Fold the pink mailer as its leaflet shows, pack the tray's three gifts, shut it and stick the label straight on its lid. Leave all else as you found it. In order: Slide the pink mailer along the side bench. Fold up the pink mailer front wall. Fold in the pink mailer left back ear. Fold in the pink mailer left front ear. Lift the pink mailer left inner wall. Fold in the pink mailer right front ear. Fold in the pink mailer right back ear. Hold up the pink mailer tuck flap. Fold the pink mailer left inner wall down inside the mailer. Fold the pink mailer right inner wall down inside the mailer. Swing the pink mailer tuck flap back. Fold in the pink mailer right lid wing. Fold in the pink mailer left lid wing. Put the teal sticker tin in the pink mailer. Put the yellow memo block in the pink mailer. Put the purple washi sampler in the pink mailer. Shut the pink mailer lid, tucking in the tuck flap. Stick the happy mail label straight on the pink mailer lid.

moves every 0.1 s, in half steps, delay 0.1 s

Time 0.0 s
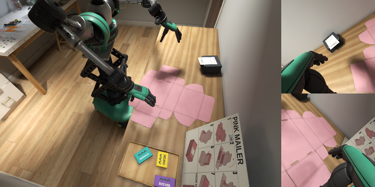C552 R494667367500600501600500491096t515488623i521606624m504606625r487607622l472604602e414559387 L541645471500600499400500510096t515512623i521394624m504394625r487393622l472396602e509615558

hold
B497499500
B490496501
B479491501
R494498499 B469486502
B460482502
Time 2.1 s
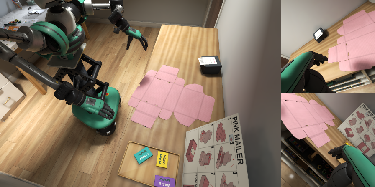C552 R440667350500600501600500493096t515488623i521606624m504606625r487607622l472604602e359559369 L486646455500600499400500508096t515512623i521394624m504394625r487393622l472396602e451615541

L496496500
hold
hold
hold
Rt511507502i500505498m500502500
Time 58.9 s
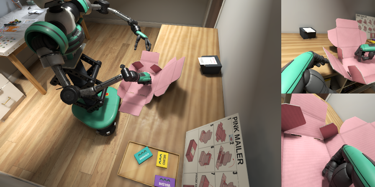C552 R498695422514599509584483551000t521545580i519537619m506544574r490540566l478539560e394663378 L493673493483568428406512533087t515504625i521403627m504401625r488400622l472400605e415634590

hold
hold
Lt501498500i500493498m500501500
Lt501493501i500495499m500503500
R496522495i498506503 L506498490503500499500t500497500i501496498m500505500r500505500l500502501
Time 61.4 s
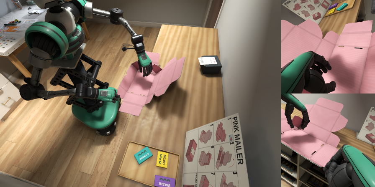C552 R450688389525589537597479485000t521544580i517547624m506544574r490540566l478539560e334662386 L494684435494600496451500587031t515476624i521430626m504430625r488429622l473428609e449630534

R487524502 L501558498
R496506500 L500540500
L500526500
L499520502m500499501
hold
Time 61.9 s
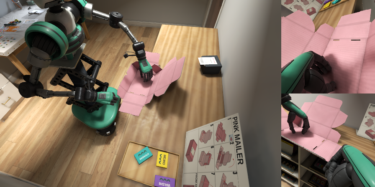C552 R447692390527588538596478483000t521544580i517547624m506544574r490540566l478539560e330662391 L495694434494600497453499588029t515476624i521431625m504433624r488429622l473428609e447635530

Lm500496501
Lm500496502
Lm500495502
Lt500501501i500498501
R508502509 L500520504i500497501m500495503
R516502521501500498500 Lm500494503
R529496526 L500522504
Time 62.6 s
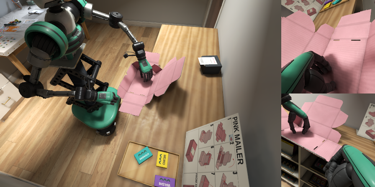C552 R448692391527588538596478483000t521544580i517547624m506544574r490540566l478539560e330662391 L495694434494600497453500588029t515475624i521431625m504432624r488429622l473428609e447635530

R540490523501500498500 L500524504t500502500m499493502
R552480509 Li500496500m499493503
R559472494498500499500 Lm499492503
R565476487490500501500
R569484491482498503500 Li501497501m500491504
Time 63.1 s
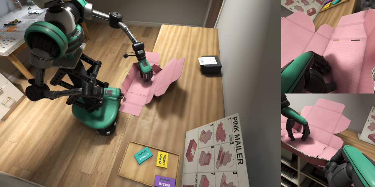C552 R459687394528588538596477483000t521544580i517546624m506544574r490540566l478539560e339667388 L495694434494600497453500588029t515476624i521430625m504432624r488429622l473428609e447635530

R568490507474498508500i500503501 Li501497501
R559488525471496511500 Lt501502501m500490504
R544488544469498514500
R531488559470498515500i499503501 Lt500503501m500489504
R521498568472498516500i499503501 Lt500503500m499488504
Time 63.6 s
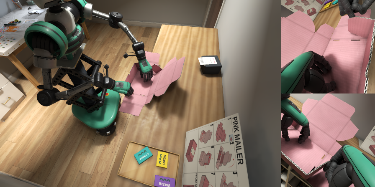C552 R472685398519597517598482490000t521544580i518547624m506544574r490540566l478539560e358669380 L495694434494600497453500588029t515475625i521430625m504432624r488429622l473428609e447635530

R515510571473498515500i499503501
R504522569479498513500
R494528563486500508500 Li500497501m499487504
R488530549493500505500t500499500i500499500
R488526532i500498499 Lm499486504
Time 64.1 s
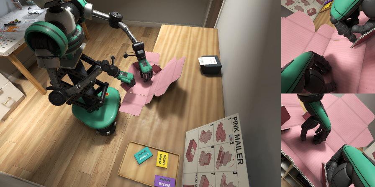C552 R473688414509600500599491493000t521545580i517550625m506544574r490540566l478539560e371671382 L495694434495600497453500588030t515477624i521430625m504432624r488429622l473428609e447635530

R497510510502500501500
R505492487505500499500t501500500i500498499 Lm500485505
R511476465509500496500i500499500
R509468452513500494500i500498500
R502468448517500491500 L500526504504500505500m499484505
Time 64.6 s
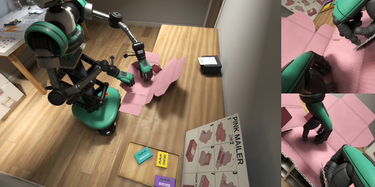C552 R472687413511599503599490493000t521544580i517548625m506544574r490540566l478539560e370672383 L495694434495600497453500588032t515477624i521430626m504432625r488429622l473428609e447635530

R494474450519500490500i500499500
R486482455518502489500 Li500498501
R483486458518502489500 Lt500499500m499483504
R488492456517504491500 Li500498500
R497496450518508492500
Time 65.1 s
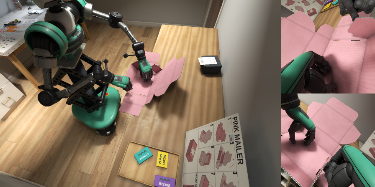C552 R469681403520596518598482490000t522544580i517547624m506544574r490540566l478539560e360668380 L495694434495600497453500588033t515478624i521429626m504431625r488429622l473428609e447635530

R519498430518514492500t499500500 L501526503t500499500i500499500
R543500414518520492500 Lm500483505
R567506412516522493500 Lt500499500
R582514418513522494500
R592520428512520495500 Li500501500
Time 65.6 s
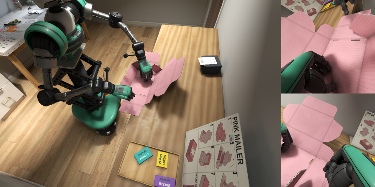C552 R477680385530591528594477474000t521544580i517547624m506544574r490540566l478539560e359669380 L495694434495600497453500588032t515477624i521429626m504431625r488429622l473428609e447635530

R594524436509518496500
R568518458504512498500 Lt500498500
R533510482501506498500
hold
Lt499498500m500482506
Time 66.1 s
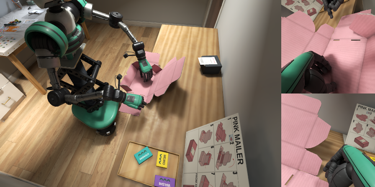C552 R492684374535589530590477463000t521544580i517546624m506544574r490540566l478539560e373669379 L495694434494600497453500588032t515477625i521429626m504431625r488429622l473428609e447635530

Lt499498500
Li500501500m500481506
Li500501500
R505506499
Lt500499499
Lm499480505
hold
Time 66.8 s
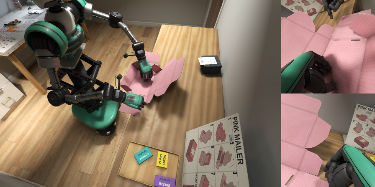C552 R492684375535589530590477463000t521544580i517546624m506544574r490540566l478539560e373669380 L495694434495600497453500588030t515475625i521430626m504431625r488429622l473428609e447635530

Lt500501500
hold
R521508491502502501500
R558520480503506499500 Lm499479505
R582526482504508498500
R579526506
R552518530
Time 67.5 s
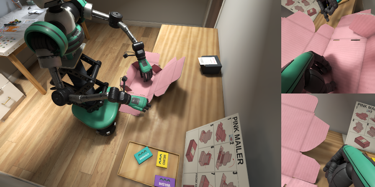C552 R501686372537588530589477460000t521544580i517546624m506544574r490540566l478539560e381669381 L495694434495600497453500588030t515475624i521431626m504431625r488429622l473428609e447635530

R518510538 Li500499500
R484502532
R456498521 Lm500479505
R440496516
R435496520499498502500i500501500 Lm500478505
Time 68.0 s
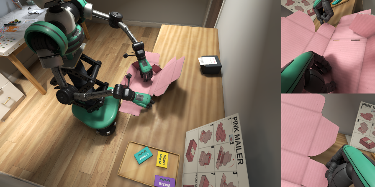C552 R503687379538588530588476459000t521544580i517547624m506544574r490540566l478539560e382671384 L495694434495600497453500588030t515475624i521430625m504431625r488429622l473428609e447635530

R444494530494496499500
R458492541483492497500
R476490546473488494500i500502501 Lm499478505
R494490550467484493500
R507494552467482490500i499503501
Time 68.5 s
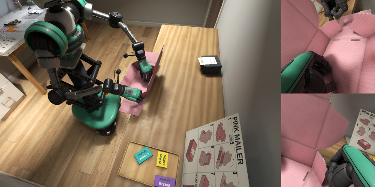C552 R490685387539590522589470465000t521544580i518547624m506544574r490540566l478539560e369673386 L495694434495600497453500588030t515476624i521430625m504431625r488429622l473428609e447635530

R517500556467482486500
R524510555471480483500
R531518555472480484500
R538528550477484484500i500499500
R545534542483490486500
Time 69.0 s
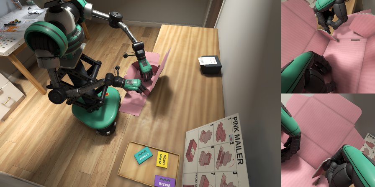C552 R494685400547588504588453490000t521544580i517549625m506544574r490540566l478539560e369674388 L495694434495600497453500588030t515476624i521430625m504431625r488429622l473428609e447635530

R543536529492494491500
R534526517497498494500
R515512502500500500500
R494492490501500505500i500499500
R480478475503500511500
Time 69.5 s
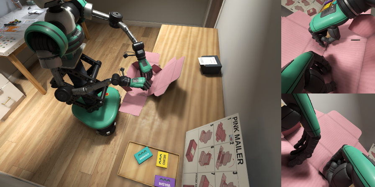C552 R502691407553585499585447499000t521544580i517548625m506544574r490540566l478539560e374677393 L495694434495600497453500588030t515476624i521430625m504430625r488429622l473428609e447635530

R474468464507500516500i499500500
R479468456511500518500i500501500
R487474454514500520500
R496482454514498520500
R502488453513498517500
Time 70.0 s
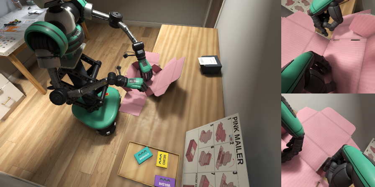C552 R496684399543590505590457496000t521544580i517547624m506544574r490540566l478539560e373671383 L495694434495600497453500588030t515476624i521430625m504430625r488429622l473428609e447635530

R506492457513498514500
R507496467510500510500
R506500478507500508500
hold
hold
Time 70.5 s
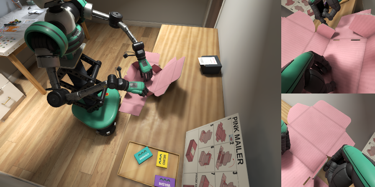C552 R495681391533593514595468493000t521544580i517548624m506544574r490540566l478539560e376666375 L495694434495600497453500588030t515476624i521430625m504430625r488429622l473428609e447635530

hold
R508484493 L500524504i500501500
R517460487500502500500 L497524505
R529430482500504500500 L496524507
R538416482498504499500 L496524507i500499500
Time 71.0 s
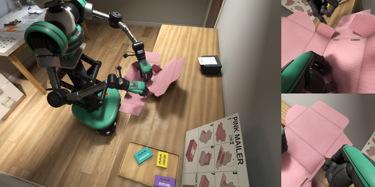C552 R496677390533593514595468493000t521544580i517548624m506544574r490540566l478539560e378665374 L495694434495600497453500588031t515476624i521431625m504429625r488429622l473428609e447635531

R557414493498500496500 Li500499500m500481505
R571422509497496494500
R583428520497494494500 L498524503m500483505
R587432525495492493500 Lm500484505
R590434528495492493500
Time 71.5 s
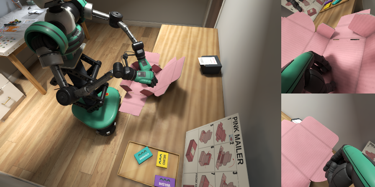C552 R510657390536593513593465494000t521544580i517548624m506544574r490540566l478539560e395658373 L494694435495600497453500588032t515476624i521430625m504427625r488429622l473428609e447635531

R590438531496492491500 Lm500485505
R593442535498492492500 Lm500486505
R596448537497494494500
R597452540497494494500 Lm500487505
R597460544497496494500
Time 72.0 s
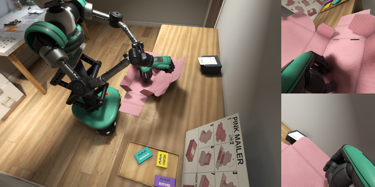C552 R534640399540591512591459503000t521544580i517548624m506544574r490540566l478539560e422645384 L494694435495600497453501588032t515476624i521430625m504428626r488429622l473428609e447635531

R593476551495500493500 Lm500487505
R588498560491506492500 Lm500487505
R575524559486510492500 Lm500488504
R558542552488512493500
R532558532491510495500
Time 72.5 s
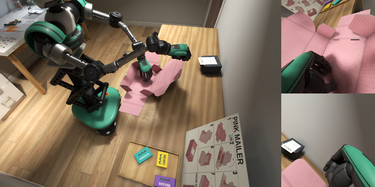C552 R555637412545589504589455504000t521544580i517548624m506544574r490540566l478539560e435636399 L494694435495600497453501588032t515476624i521430625m504428626r488429622l473428609e447635531

R509560517 Lm500489504
R483544509
R465518512
R452494516 Lm500490504
R445482519501500503500i499503501
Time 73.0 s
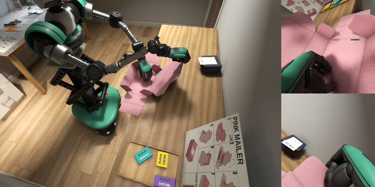C552 R554645416547588501588453502000t521544580i517548624m506544574r490540566l478539560e432642399 L494694435495600497453501588031t515476624i521430625m504429626r488429622l473428609e447635531

R443472518500500504500
R445472519500500507500
R444472521500500507500i501496499 Lm500491504
R442474520500500507500i501496499m500499500
R442476520i500497499
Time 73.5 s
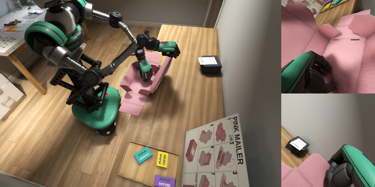C552 R539639421544590501590456501000t521544580i517550625m506544574r490540566l478539560e427648395 L494694435495600497453501588031t515476624i521430625m504429626r488429622l473428609e447635531

R443478518501498505500 Lm500491504
R454482515501498505500 Lm500492504
R466488511i500499500
R484496507500500504500i500498499
Lm500492503
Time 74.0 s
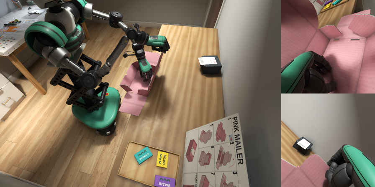C552 R526633426541591501591459502000t521544580i517548624m506543574r490540566l478539560e424650393 L494694435495600497453501588031t515476624i521430625m504429626r488429622l473428609e447635531

Ri500499500
Lm500493503
hold
Ri500501500
R503502499
R503500499i500502501 Lm501494504
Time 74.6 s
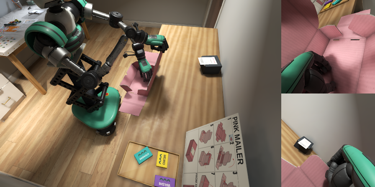C552 R525633426540592501592460502000t521544580i517546624m506543574r490540566l478539560e424650393 L494694435495600497453501588031t515476624i521430625m504429625r488429622l473428609e447635531

Ri500499500
Ri500499500
Ri500499500 Lm500494504
hold
Ri500501500 Lm500494504
R503504499
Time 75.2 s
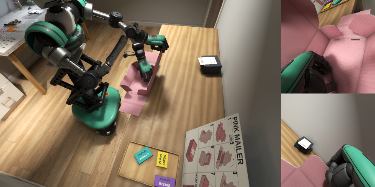C552 R525633426540592501592460502000t521544580i517547624m506543574r490540566l478539560e424650393 L495694435495600497453501588031t515476624i521430625m504429625r488429622l473428609e447635531

R503506499 Lm500495504
R503510499
R503510499
R503510499i499503501 Lm500495503
R503510499
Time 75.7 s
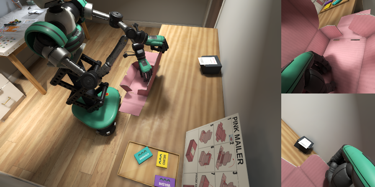C552 R525634426540592501592460502000t521544580i518546624m506543574r490540566l478539560e423651393 L495694434495600497453501588031t515476624i521430625m504430626r488429622l473428609e447635531

R503510499
R503510499
R503508499i500501500
R503506499
hold
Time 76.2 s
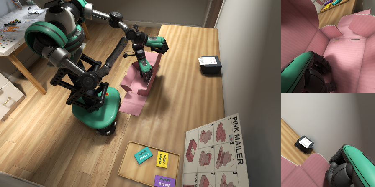C552 R525635426540591501591460502000t521544580i517547624m506543574r490540566l478539560e423651393 L494694434495600497453501588031t515476624i521430625m504429625r488429622l473428609e447635531

Ri500502501
Rm500500501 Lm500496503
R503506499
R503508499
Rt501500500
R503510499
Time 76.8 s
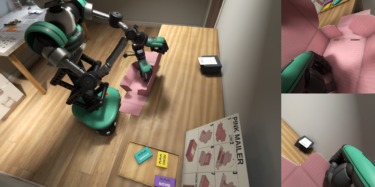C552 R525635426540591501591460502000t521544580i518548625m506544574r490540566l478539560e423651393 L494694434495600497453501588031t515476624i521430625m504429625r488429622l473428609e447635531

hold
Rt500501500
R503510499 Lm500497503
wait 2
Rm500498501
hold
Lm501497503
hold
Rm501498501
Rm501497502 L497520505m500498503
L497512505
Rt499500500 L497498505
Rm500498501 L498482508503498506500m500498502
L493458517498494511500t500506500i500495500m501493500r500495500l500494500e507480525
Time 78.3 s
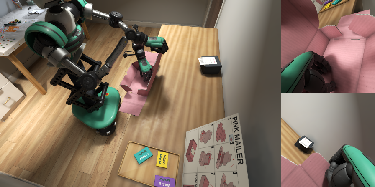C552 R525635426540591501591460502000t521544580i518548625m507543574r490540566l478539560e423651393 L494693435494600498453500588032t515476624i521430625m504428627r488429622l473428609e447635531

Rt499501500 L487434531492488514500t500512500i500489500m500490498r500489500l500489500e506474550
L480424546486484520500t500517500i500484500m500486497r500487500l500484500
Rm499498501 L478426554483480522500t500518500i500482500m500485498r500485500l500485498
L483438557482476524500t500519500i500482500m500484499r500482500l500486496
Rt500501500 L492458553481474521500t500517500i500484500m500483500r500480500l501490496
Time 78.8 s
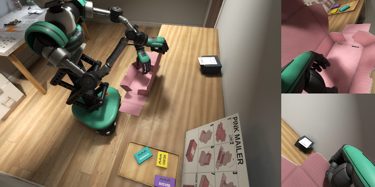C552 R525635426540591501591460502000t520544580i518548625m506543575r490540566l478539560e423651393 L490677444481597487443500582068t515494624i521411626m504411625r488413622l472409609e447631548

L500474548477472519500t500515499i500489499m500485500r500487500l499487494
L504484546476472518500i500493499m500491500r500492500l499490495
L504484546477472517500i500496499r500495500
Rm501498500 L504486546478472518500
Rt501501500 L504486549477472517500e466504559
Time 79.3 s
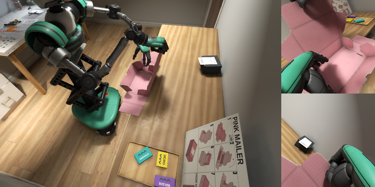C552 R525635426540591501591460502000t520544580i518548625m506543575r490540566l478539560e423651393 L489671455473590465426504567096t515511623i521397625m504394626r488395622l472396603e441633561

L504490558475474516500
L507494573474474513500
L506498591472474512500
L508500603472472509500
L506502610473472507500
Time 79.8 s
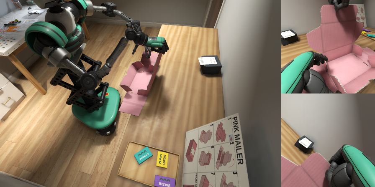C552 R525635426540591501591460502000t521544580i518548625m506543574r490540566l478539560e423651393 L491668473475575438411507545096t515512623i521394624m504394626r488393622l472396602e426635581

L507512605473476507500
L503528596475482507500
L497552577481488505500
L492570553488494505500
L487574518493498505500
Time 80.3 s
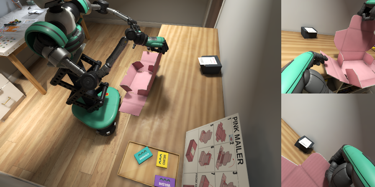C552 R525635426540591501591460502000t521544580i518548625m506543574r490540566l478539560e423651393 L492672494483560422404510528096t515512623i521394624m504394626r488393622l472396602e412635591

L481562480e498528487
Rm499499500 L482546460e508520486
L485530457500500500500e512512486
L491518472e508508491
Rm500498500 L495506485e505502496
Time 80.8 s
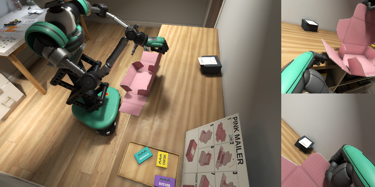C552 R525635426540592501591460502000t521544580i518548625m506544574r490540566l478539560e423651393 L488686491483557420404509527096t515512623i521394624m504394626r488393622l472396602e410642589

Le501500498
Rt500500501
hold
Rm501498500
hold
hold
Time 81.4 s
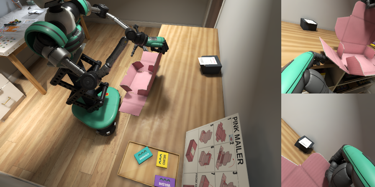C552 R525635426540591501591460502000t521544580i518548625m506544574r490540566l478539560e423651393 L487687489483557420404509527096t515512623i521394624m504394626r488393622l472396602e411642588

L499500502
Rt499500501
hold
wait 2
Rm500498500 L501500498e491518495
Le483532490
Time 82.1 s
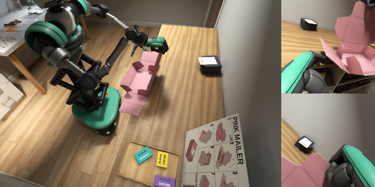C552 R525635426540591501591460502000t521544580i518548625m506544574r490540566l478539560e423651393 L487686490483557420404509527096t515512623i521394624m504394626r488393622l472396602e410643588

L501500498e479540488
Le478538485
Le479538484
hold
hold
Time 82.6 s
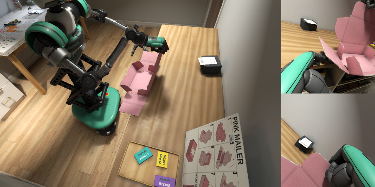C552 R525635426540591501591460502000t521544580i518548625m506543574r490540566l478539560e423651393 L487686490483557420404508527096t515512623i521394624m504394626r488393622l472396602e405652585

hold
L500490493
L497480485502500497500
L495466472506498494500
Rm500498500 L492462461511496493500
Rt499501501 L487460454515490490500
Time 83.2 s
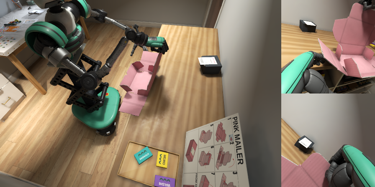C552 R525635426540591501591460502000t521544580i518548625m506543574r490540566l478539560e423651393 L487683487484559421404510526096t515512623i521394624m504394626r488393622l472396602e406650586

L482468451519484488500
L482474451521480484500
L486478453520476481500
L486484455520472481500
L488488456520470481500
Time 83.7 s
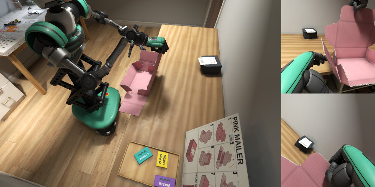C552 R525635426540592501591460502000t521544580i518548625m506544574r490540566l478539560e423651393 L483675475504572431403519514096t515512623i521394624m504394626r488393622l472396602e406658578

Rt499500501 L489494459516474479500
L491500463512480475500
L493508468508488470500
L495512472504494465500i500501500
L498514476501496462500e458528473
